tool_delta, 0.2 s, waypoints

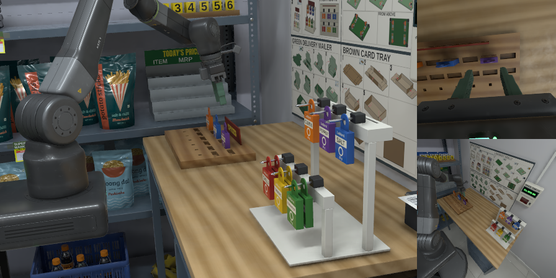R 22 319 1628, 17 98 3, 20 -1 -98, 48. Base. Camera 504, -1 27 96, 100 6 0

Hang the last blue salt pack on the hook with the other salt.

R501447513501500500500
